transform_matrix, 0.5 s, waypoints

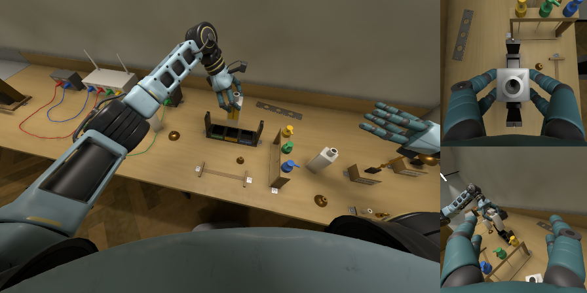R 366 -435 306, 79 61 -7, 54 -75 -37, 112, tips 19 -66 131, 19 66 131, -19 66 131, -19 -66 131. L 540 -93 219, -15 -46 -87, -95 32 -1, 44, tips 19 29 131, 19 -31 131, -19 -30 131, -19 30 131. Base. Camera 122 -7 594, 53 -4 -85, -7 -100 0
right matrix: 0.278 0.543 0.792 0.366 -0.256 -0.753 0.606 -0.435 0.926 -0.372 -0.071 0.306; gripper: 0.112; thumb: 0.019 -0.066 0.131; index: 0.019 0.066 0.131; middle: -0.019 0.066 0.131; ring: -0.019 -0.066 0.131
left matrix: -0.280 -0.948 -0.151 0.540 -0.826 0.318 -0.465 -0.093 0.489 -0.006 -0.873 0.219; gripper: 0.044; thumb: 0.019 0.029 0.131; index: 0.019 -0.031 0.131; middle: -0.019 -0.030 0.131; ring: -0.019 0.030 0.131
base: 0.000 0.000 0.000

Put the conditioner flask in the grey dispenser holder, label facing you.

right matrix: 0.277 0.543 0.793 0.366 -0.255 -0.754 0.606 -0.435 0.926 -0.370 -0.070 0.306
left matrix: -0.280 -0.948 -0.150 0.540 -0.826 0.317 -0.465 -0.093 0.489 -0.006 -0.872 0.144; gripper: 0.029; thumb: 0.019 0.009 0.125; index: 0.019 -0.001 0.121; middle: -0.019 0.000 0.120; ring: -0.019 0.001 0.121
